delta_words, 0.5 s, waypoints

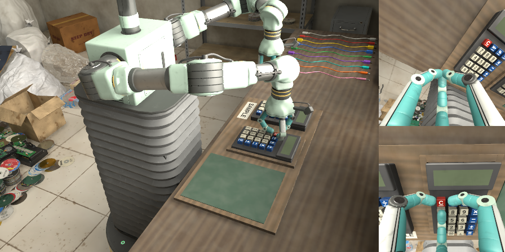R 243 699 928, 0 100 0, -85 0 -52, 26, tips 0 -21 132, 18 11 132, -18 10 133. L 270 622 1223, 0 100 1, 55 1 -84, 0, tips 0 9 146, 6 -3 147, -7 -3 147. Base. Camera 744, -4 57 82, 100 8 0

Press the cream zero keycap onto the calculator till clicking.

R left 91 up 33 near 85 tipaway 0 open 1t500500500i500500500m500500500 L left 111 up 49 near 104 ccw 1 open 1t500497499i494503497m504502498 B500500500
